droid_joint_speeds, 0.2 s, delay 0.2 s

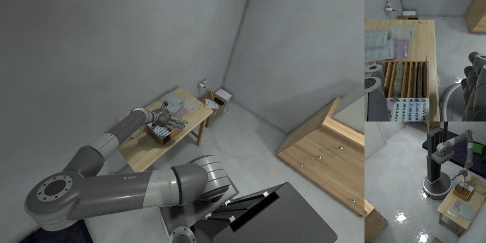R joints -79 73 -74 129 33 35 143, 500 -74 225, 19 -71 -67, -97 -24 -2, 152, tips 0 -92 176, 30 90 178, 0 89 179, -30 90 178. Torso joints 773. Base. Head -28 55. Camera 4 123 932, 51 -27 -82, -47 -88 0

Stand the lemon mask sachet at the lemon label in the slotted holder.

[0.78, -0.73, 0.29, -0.18, -0.11, -0.20, -0.85, 0.18, 0.000, 0.029, 0.000, 0.000, -0.042, -0.001, 0.000, -0.047, -0.001, 0.000, -0.048, -0.001, 0.000, 0.000, 0.000, 0.00, 0.00, 0.00]
